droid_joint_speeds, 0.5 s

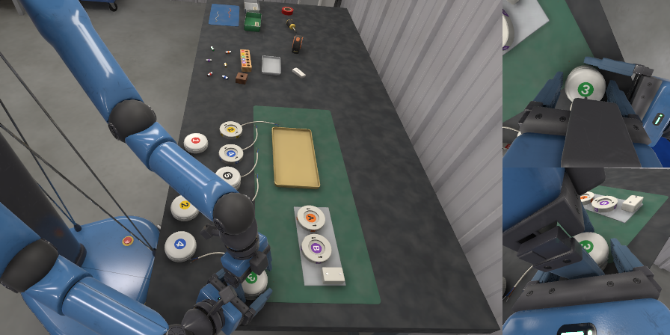R joints 16 16 77 66 -75 98, 631 -171 20, 51 77 -38, 84 -54 3, 87. L joints -36 48 48 -2 -79 4, 638 -171 29, 26 -13 -96, -52 -85 -2, 84. Torso joints 651. Camera 616 -447 729, -3 65 -76, 99 14 8

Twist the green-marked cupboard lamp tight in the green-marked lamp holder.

[0.00, 0.00, 0.00, 0.01, 0.00, -0.01, 0.24, 0.00, 0.00, 0.00, -0.01, 0.00, 0.02, 0.29, 0.000]
